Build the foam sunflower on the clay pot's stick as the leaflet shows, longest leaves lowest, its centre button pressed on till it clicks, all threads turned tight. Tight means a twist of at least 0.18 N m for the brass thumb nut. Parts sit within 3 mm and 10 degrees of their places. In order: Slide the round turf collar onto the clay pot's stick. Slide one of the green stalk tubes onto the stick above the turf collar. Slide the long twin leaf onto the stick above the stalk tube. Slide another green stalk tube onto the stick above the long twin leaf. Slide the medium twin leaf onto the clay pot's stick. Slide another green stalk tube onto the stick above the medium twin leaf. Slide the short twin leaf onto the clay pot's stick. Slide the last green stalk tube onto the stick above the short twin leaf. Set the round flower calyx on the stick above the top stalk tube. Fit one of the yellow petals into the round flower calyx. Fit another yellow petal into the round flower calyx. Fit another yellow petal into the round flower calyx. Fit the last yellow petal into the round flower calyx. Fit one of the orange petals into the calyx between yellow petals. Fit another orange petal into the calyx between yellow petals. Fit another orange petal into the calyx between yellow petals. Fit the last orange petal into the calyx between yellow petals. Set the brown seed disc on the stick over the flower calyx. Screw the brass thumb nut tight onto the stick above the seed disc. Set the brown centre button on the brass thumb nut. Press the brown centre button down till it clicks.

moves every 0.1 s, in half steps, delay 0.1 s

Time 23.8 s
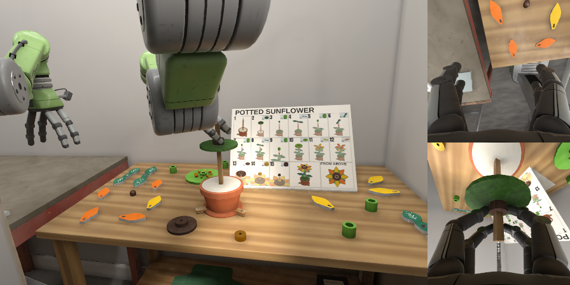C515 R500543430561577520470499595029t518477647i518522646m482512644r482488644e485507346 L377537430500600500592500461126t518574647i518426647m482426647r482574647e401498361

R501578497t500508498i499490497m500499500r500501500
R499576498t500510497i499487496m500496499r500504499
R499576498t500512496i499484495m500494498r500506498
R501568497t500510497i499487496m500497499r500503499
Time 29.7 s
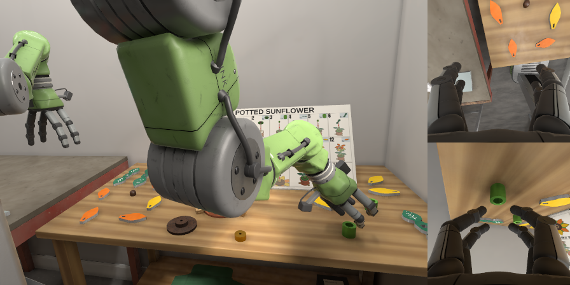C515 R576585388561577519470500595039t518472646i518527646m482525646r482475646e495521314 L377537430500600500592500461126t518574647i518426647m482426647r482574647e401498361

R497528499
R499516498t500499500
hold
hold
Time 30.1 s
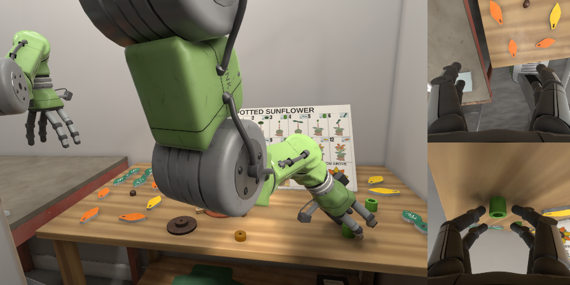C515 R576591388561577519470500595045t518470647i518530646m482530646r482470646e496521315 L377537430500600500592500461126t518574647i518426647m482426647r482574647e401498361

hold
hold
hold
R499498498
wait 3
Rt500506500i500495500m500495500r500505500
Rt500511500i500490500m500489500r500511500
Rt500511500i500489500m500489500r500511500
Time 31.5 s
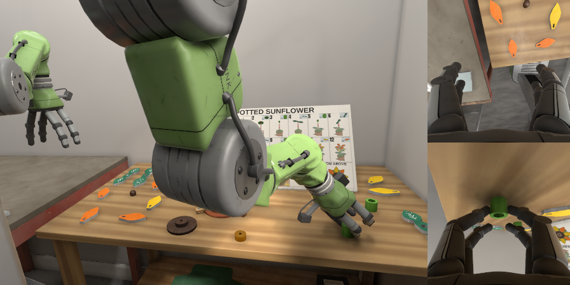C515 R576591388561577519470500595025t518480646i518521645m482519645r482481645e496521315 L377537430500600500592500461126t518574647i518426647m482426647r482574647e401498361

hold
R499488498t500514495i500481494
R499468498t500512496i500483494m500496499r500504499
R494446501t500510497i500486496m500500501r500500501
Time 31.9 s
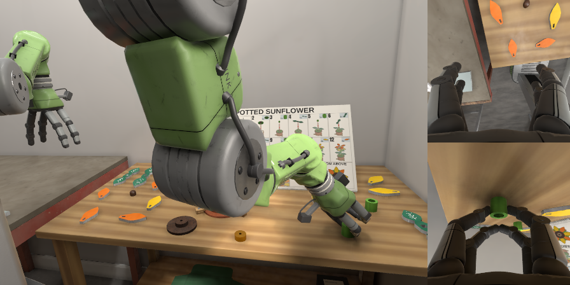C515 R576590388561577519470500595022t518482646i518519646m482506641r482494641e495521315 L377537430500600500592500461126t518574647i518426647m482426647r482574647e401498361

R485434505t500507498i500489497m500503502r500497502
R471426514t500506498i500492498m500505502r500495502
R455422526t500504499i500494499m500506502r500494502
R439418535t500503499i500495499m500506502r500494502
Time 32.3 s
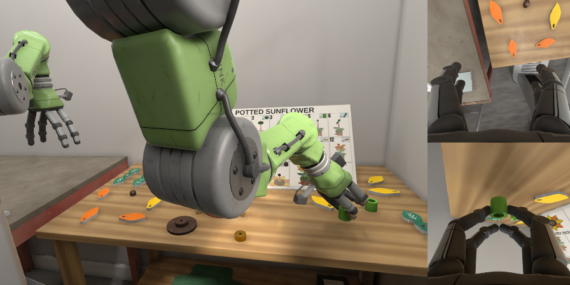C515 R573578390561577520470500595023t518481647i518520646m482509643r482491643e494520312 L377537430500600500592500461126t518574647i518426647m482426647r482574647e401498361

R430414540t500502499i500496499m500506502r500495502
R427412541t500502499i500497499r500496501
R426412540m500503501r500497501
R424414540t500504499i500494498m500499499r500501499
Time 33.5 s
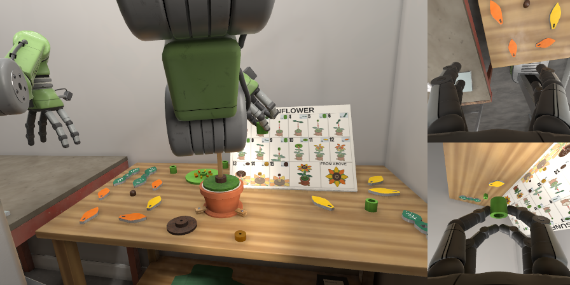C515 R528528415561576520470500595023t518481646i518520646m482507642r482493642e494511332 L377537430500600500592500461126t518574647i518426647m482426647r482574647e401498361

R447458527t500503499i500495499m500507502r500494502
R444458531m500504501
R438454534
R435450535t500505498i500492497m500498499r500502499
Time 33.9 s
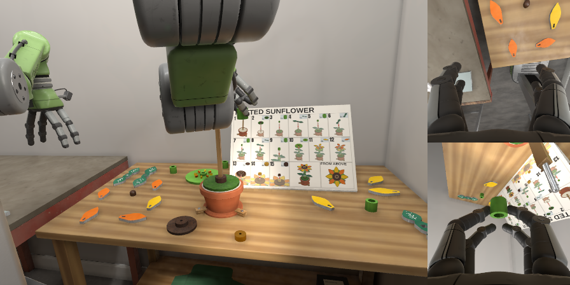C515 R516520422561577519470500595024t518481647i518521647m482514645r482486645e490505341 L377537430500600500592500461126t518574647i518426647m482426647r482574647e401498361

R432450534t500508497i500488496m500494498r500506498
R443464529t500509497i500487495m500493497r500507497
R462490518t500510497i500485495m500493498r500507498
R482508509i500486495m500496499r500504499
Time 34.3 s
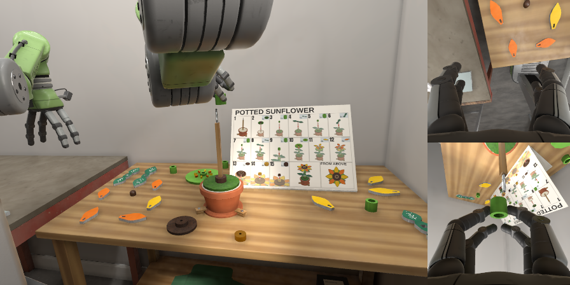C515 R502510429561577519470500595023t518481646i518520646m482510643r482490643e484497351 L377537431500600500592500461126t518574647i518426647m482426647r482574647e401498361

Rt500508497i500488496m500499500r500501500
Rt500506498i500491497m500503501r500497501
Rt500504499i500493498m500506502r500494502
Rt500503499i500495498m500507502r500493502
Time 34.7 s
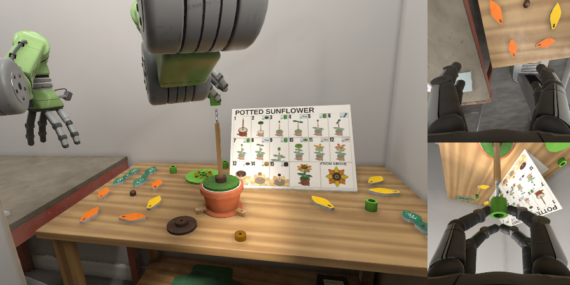C515 R500512431561577519470500595023t518481646i518520646m482508643r482492643e483497352 L377537430500600500592500461126t518574647i518426647m482426647r482574647e401498361

Rt500503499i500496499m500506502r500494502
R501502497m500503501
R502518495t500507498i500491497m500497499r500503499
R502536495t500510496i500486495m500492497r500508497
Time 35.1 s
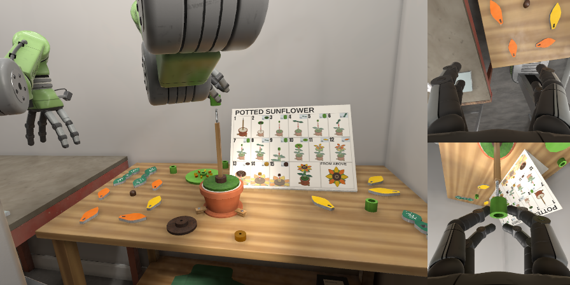C515 R500512431561577519470500595024t518480647i518520646m482515645r482485645e483497352 L377537430500600500592500461126t518574647i518426647m482426647r482574647e401498361

R502552495m500492497r500508497
R501556497500500500500t500510497
R501548497t500508498i500487496m500499500r500501500e505518491
R501538497t500507498i500489497m500502501r500498501e505512491
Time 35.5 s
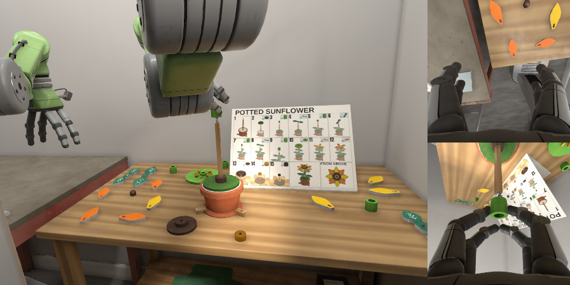C515 R500521430561577519470500595023t518482646i518520646m482508642r482493642e484502350 L377537430500600500592500461126t518574647i518426647m482426647r482574647e401498361

R500546496t500505498i500491498m500504502r500496502e503514488
R500568496t500505498i500494498m500505502r500495502e505526487 Le500500500
R501584497t500503499i500495499m500506502r500494502
R501592497i500496499
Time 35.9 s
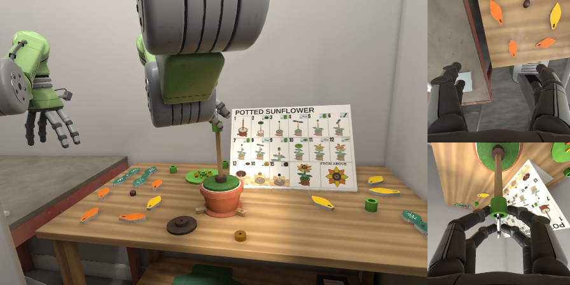C515 R500532430561577519470500595023t518481647i518520646m482511644r482489644e484506348 L377537430500600500592500461126t518574647i518426647m482426647r482574647e401498361

R501592497m500504501r500496501
R501594497t500505499i500493498m500499500r500501500
R501590497t500506498i500490497m500496499r500504499
R501580497t500507498i500489497m500495499r500505499
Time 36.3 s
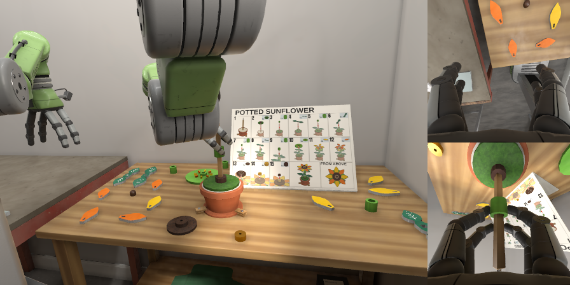C515 R500551430562577519470501596024t518481647i518521646m482515645r482485645e485512346 L377537430500600500592500461126t518574647i518426647m482426647r482574647e401498361

R501558497t500506498i500491497m500498499r500502499
R501538497t500505498i500493498m500501500r500499500
R501516497t500504499i500495499m500503501r500497501
Rt500503499i500496499m500504501r500496501
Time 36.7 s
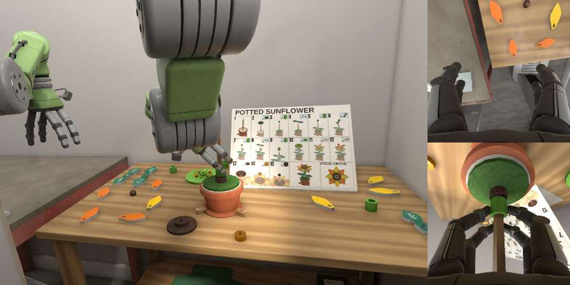C515 R500565430562577519470500595023t518481647i518520646m482511644r482489644e485514345 L377537430500600500592500461126t518574647i518426647m482426647r482574647e401498361

Rm500504501r500496501
Rt500503499i500496499m500503501
Rt500502499i500497499m500501500 L502500499500502500500t500497500i500503500m500503500r500497500
Rt500501500i500499500m500499500r500501500 L507504506500512500500t500492500i500509500m500509500r500491500
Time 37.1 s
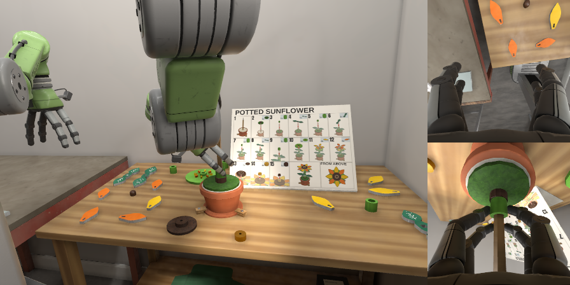C515 R500565430561577519470500595024t518481647i518521647m482516645r482484645e485514345 L377537430500600500592500461126t518574647i518426647m482426647r482574647e401498361

Rt500499500i500501500 L511508515500524500500t500488500i500512500m500512500r500488500e498498510
Rt500499500i500501500m500500499r500500499 L518514525500538500500t500489500i500511500m500511500r500489500e499496516
Rt500498500i500502500m500502500r500498500 L524520533500550500500t500492500i500511500m500511500r500489500e497502521
Rt500497500i500502500m500503500r500497500e500502500 L530524539502560499500t500494500i500511500m500511500r500489500e498516528
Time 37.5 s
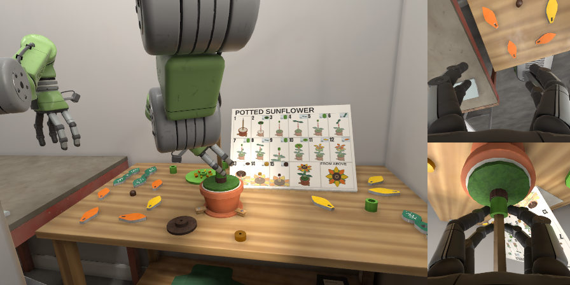C515 R500565430561577519470500595027t518479647i518522647m482515645r482485645e485514345 L379540434500600499582500443105t518561647i518439647m482439647r482561647e401497363

R499496498t500494500i500505500m500508501r500492501e500498500 L530524541502564499500t500495500i500511500m500511500r500489500e498522532
R488482494t500491500i500509500m500512501r500487501 L530524541503564501500t500494500i500511500m500511500r500489500
R473464490i500506500m500511501 L530524541503564501500t500493500i500511500m500511500r500489500
R457444485m500508501r500492501 L530524541502564499500t500492500i500511500m500511500r500489500
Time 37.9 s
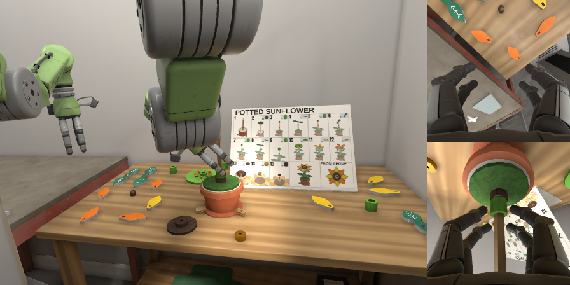C515 R498563430561577519470500595041t518471647i518528647m482524646r482475646e485514345 L385546443500600500549500413084t518553647i518453647m482453647r482547647e401501369

R446430479t500499500 L530524541500564500500t500492500i500505500m500505500r500495500
R443422474499500503500 L530524541500564500500t500491500i500504500m500504500r500496500
R453424467496500506500r500499500 L530524541502562499500t500491500
R480432454493502514500m500501500 L530524541502564499500t500494500i500515498m500515498r500485498
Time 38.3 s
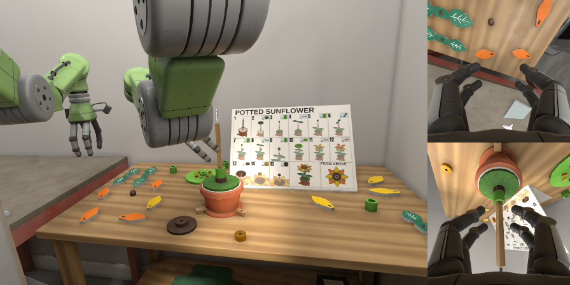C515 R488549426560578520469499595045t518469647i518530647m482530647r482470647e482511344 L391551453500600499506499400066t518543647i518460647m482460647r482539647e401504377

R508442443491502522500 L532524540502564499500t500499500i500501500m500501500r500499500
R533450434489502527500 L532524540502564499500t500499500
R548456433490502529500 L532524540502564499500
R568468439490502527500 L530524541503564501500
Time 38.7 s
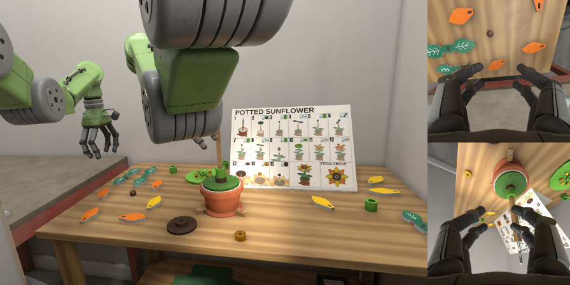C515 R489538414547587515469500595045t518469647i518530647m482530647r482470646e486508337 L398557462500600499461499408059t518539647i518464647m482464647r482536647e402506385

R586478448491500524500e536482454 L529524544503564501500
R598488460493500519500e532488465 L529526544502564499500e506496522
R603494469493502514500 L529524544502564499500
R601500474494502512500 L530526541502564499500
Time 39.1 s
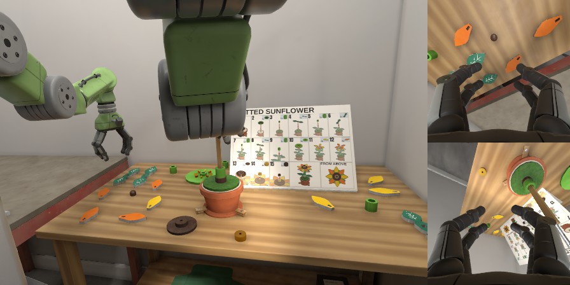C515 R506534405532594511469499595045t518469647i518530647m482530647r482470646e493505328 L404562471500600500424500435060t518538647i518462647m482462647r482538647e404505393

R599498475496500511500 L529524544502564499500
R597500476496500511500 L530526541502564499500
R597500476496500511500 L530524539502562499500
R601500479496502511500 L529522537502560499500
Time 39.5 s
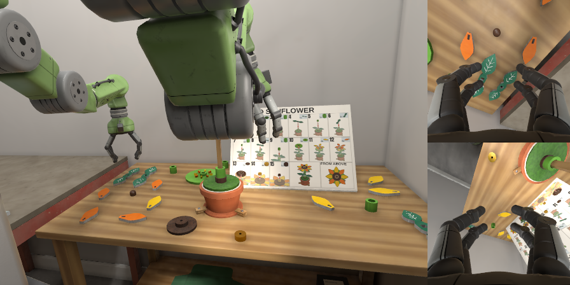C515 R526534400523597508469499595045t518469647i518530647m482530647r482470646e497506326 L410568480500600499403500475060t518538647i518462647m482462647r482538647e406503402

R604500482496502511500 L526520536503556501500
R609502486494500512500 L520516528503544501500
R609504492494500512500 L513510518502530499500
R609504497496500511500 L508504507502516499500
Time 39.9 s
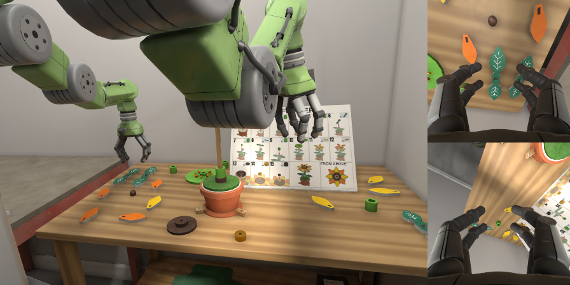C515 R548535397514599505469500595045t518469647i518530647m482530647r482470646e503504331 L415572487500600500401500510060t518538647i518462647m482462647r482538647e409498410

R605504501498500510500
R597504505497500508500
R590506508497500508500
R580506511497500508500 L499498498
